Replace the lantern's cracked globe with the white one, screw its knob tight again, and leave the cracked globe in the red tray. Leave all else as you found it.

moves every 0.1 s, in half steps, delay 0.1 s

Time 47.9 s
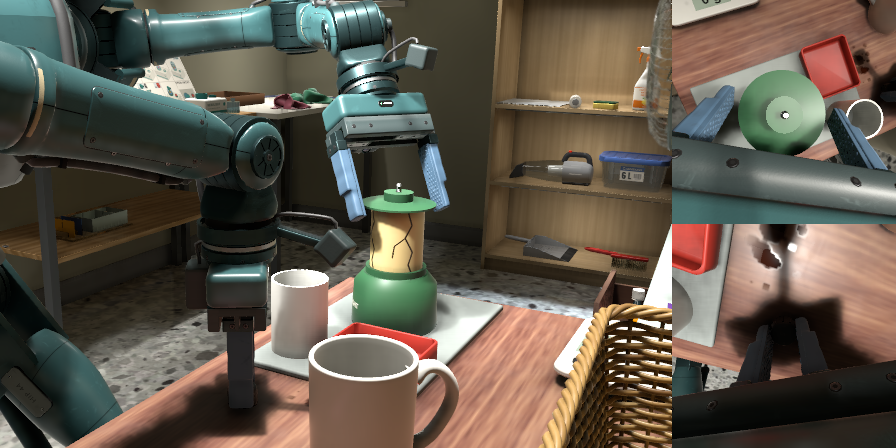C514 R481576401500600500509500400025e433501347 L519543445525586456413500451097e486492541

L500500500500500500479
hold
hold
hold
hold
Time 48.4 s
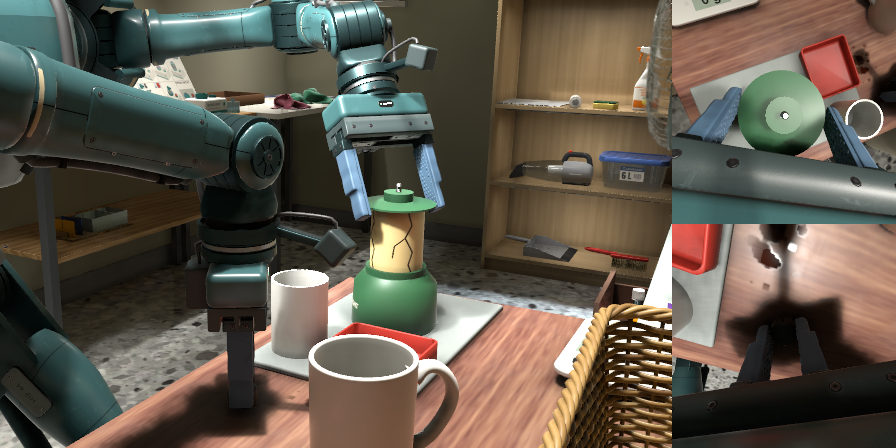C514 R481576401500600500509500400025e433501347 L519543445525586456413500451080e486492541

hold
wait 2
R500502500500500502517 L500496500
L500490500502500500500
L500480500
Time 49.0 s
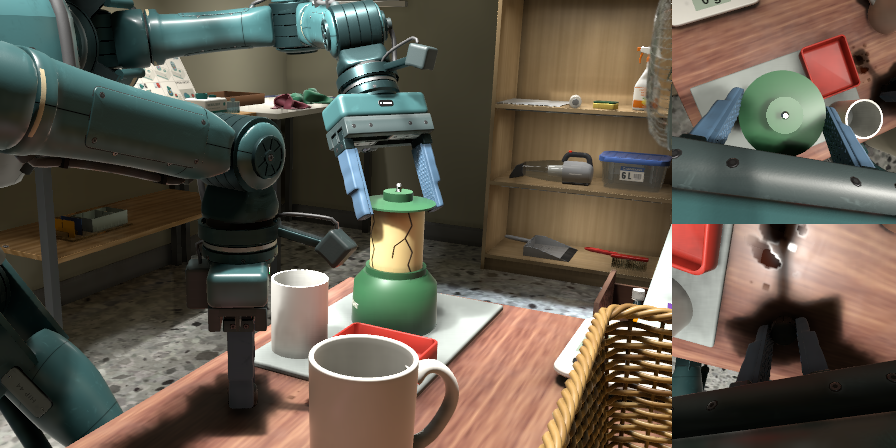C514 R481576401500600500509500400025e434501347 L519543445525586456413500451080e486492541

R500498502 L498472500
R500486502 L500466502
R500470500 L497464505
R500444500 L490468518
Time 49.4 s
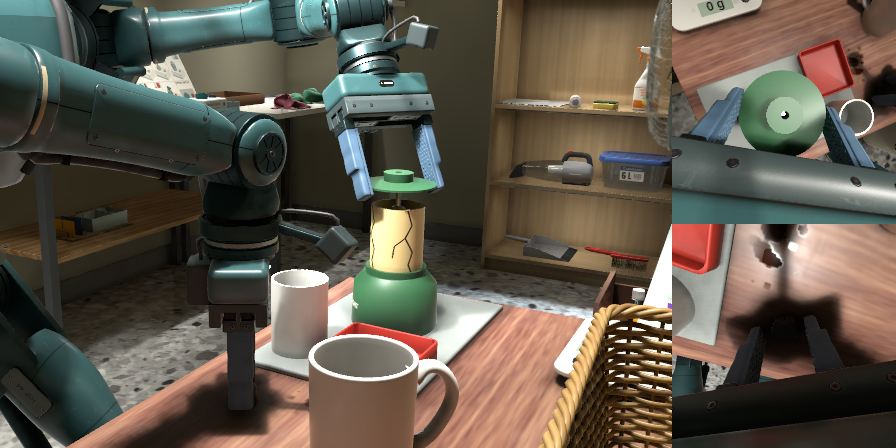C514 R481575402499600500509500400042e434501347 L519537445525587457413500451080e485490541

R502422500e494460499 L480476535
R503406505 L468486553
R508402510498500500508 L459492567
R519412525 L455496576e464494580
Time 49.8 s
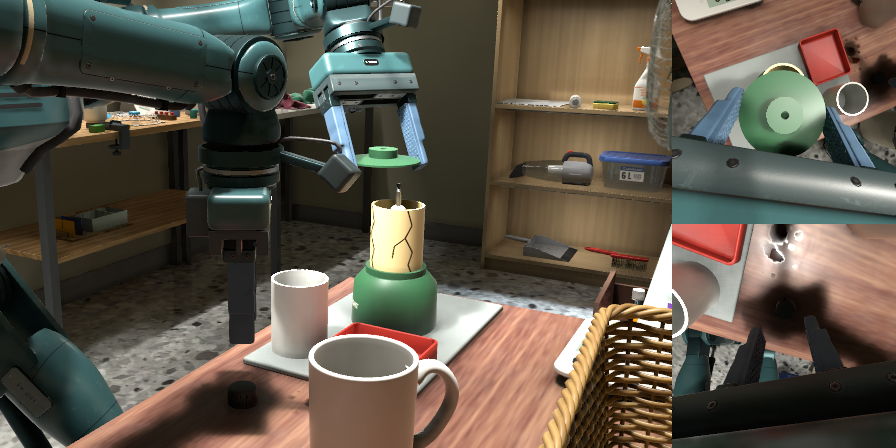C514 R481561402500600500508500400042e432493346 L515532451525587457413500450080e483488548

R534422542500500500517 L454496580
R547436557 L454498582
R557444567500500500513 L454498580
R562450575 L455498576
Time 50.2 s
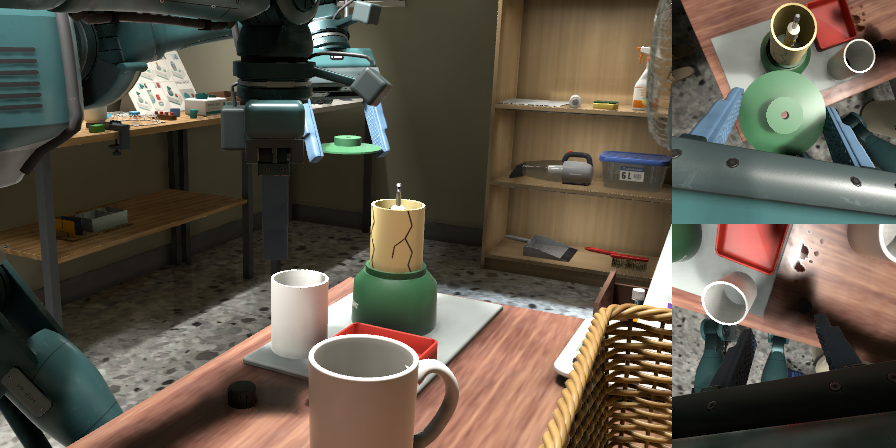C514 R488544409500600500508500400061e439487353 L506531468525586457413500450080e475488564

R562452575500500500508e557468578 L459498567
R560460572 L471498549500500502500
R560470572500500500504 L481498531
R561482570 L491500514
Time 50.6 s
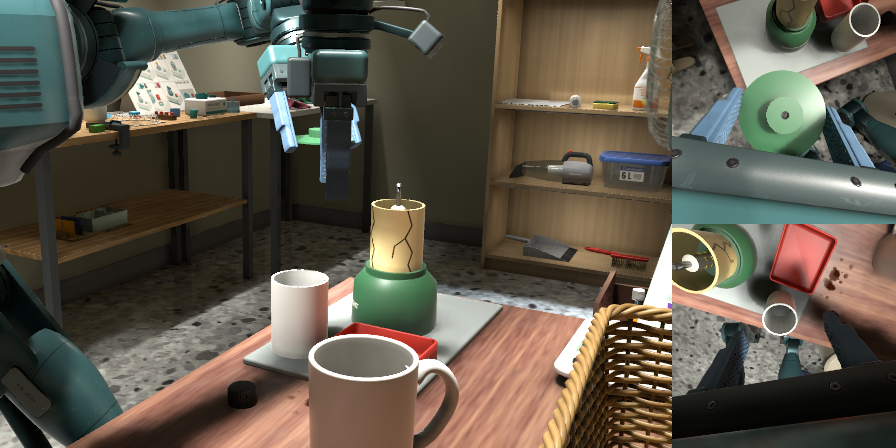C514 R500534425499600500508500400078e451481369 L497531482525586457413500450080e464490578

R559490570500500498503
R554496565
R547498557 L500500500
R536500540
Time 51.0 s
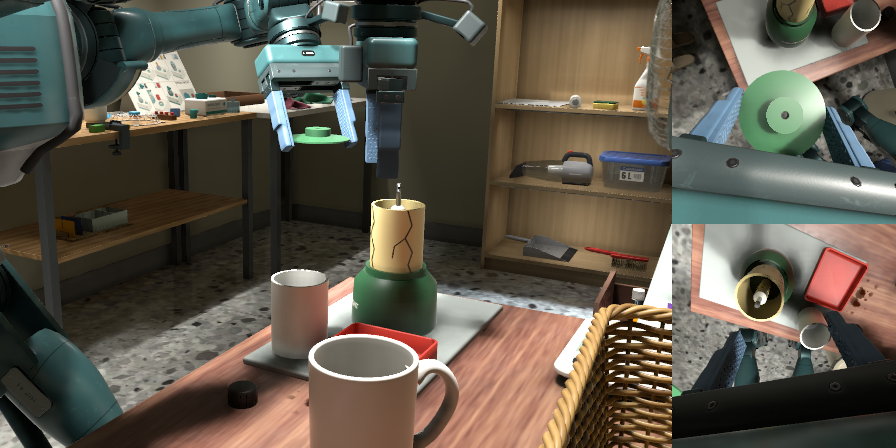C514 R514531441500600499508500400085e460481387 L496531483525587457413500450080e463491579

R525500526
R512500513
hold
hold
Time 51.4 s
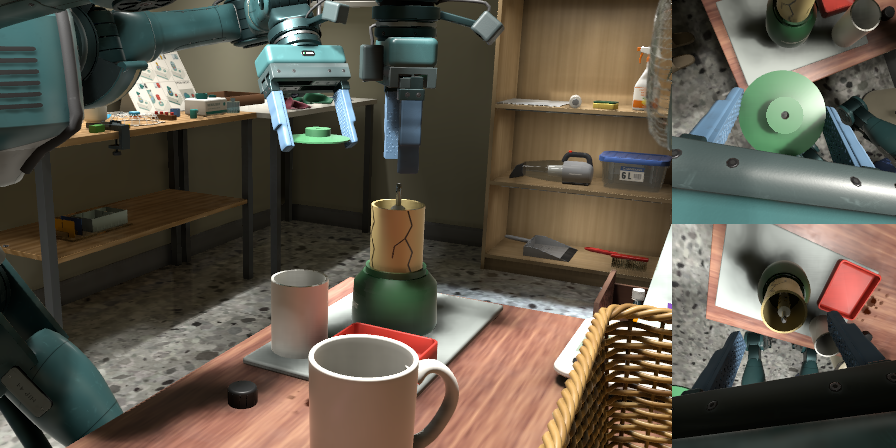C514 R518531446500600499508499400085e462482396 L496531484525587457413500450080e463491579

hold
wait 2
R502500498
hold
hold
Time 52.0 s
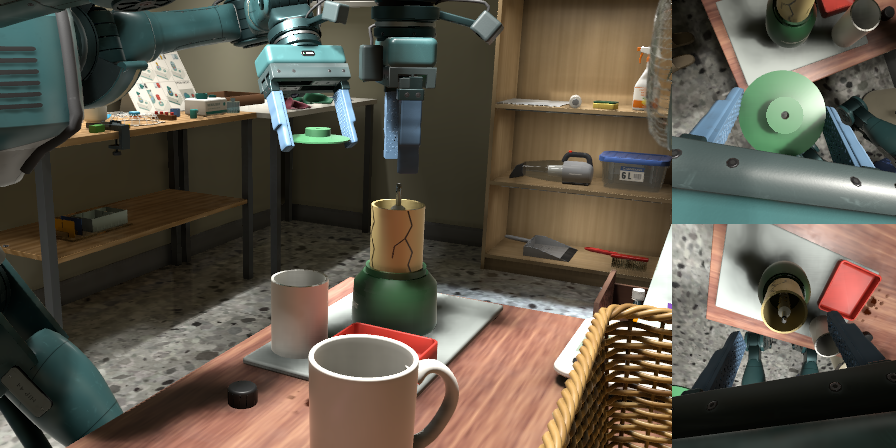C514 R518531446500600500508500400085e462482396 L496531484525587457413500450080e463491579

hold
R498508500502500502500
R498520500
R500536500
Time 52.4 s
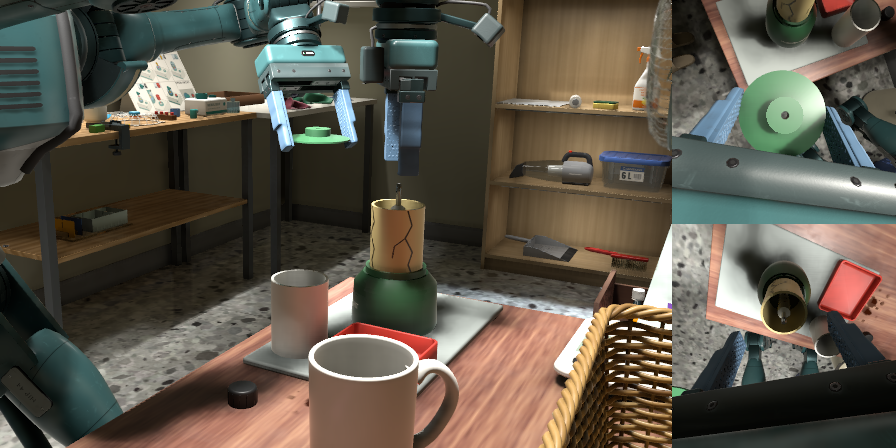C514 R518532446499600500508500400085e462482396 L496531484525587457413500450080e463491579

R500548502500500500495
R500552500
R500550500500500500493
R500544500
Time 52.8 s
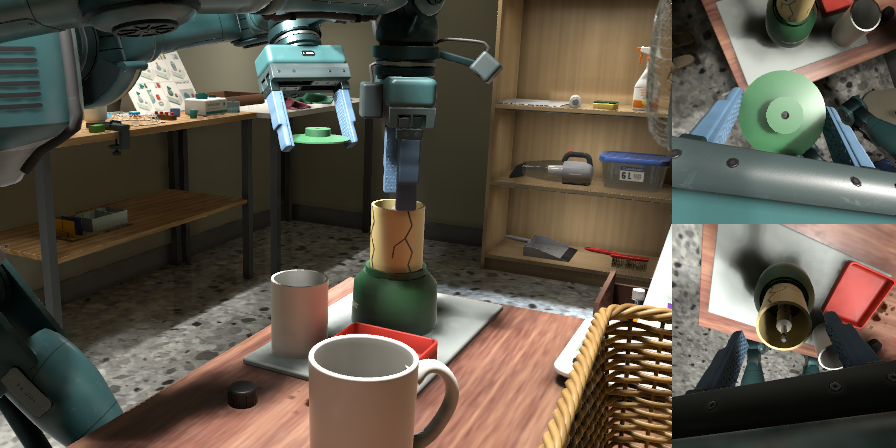C514 R518542446499600500508500400076e463486395 L496531484525587457413500450080e463491579

R500540500
R500530500
R500520500
R500508500
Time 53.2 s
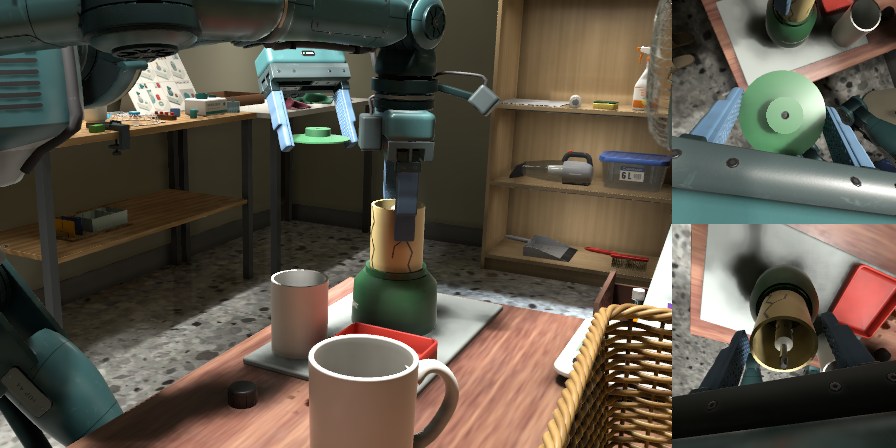C514 R518549446499600500508500400075e464491395 L496531484525587457413500450080e463491579

R500502500500500500497
R500500500500500500497
R500500500500500500481
hold
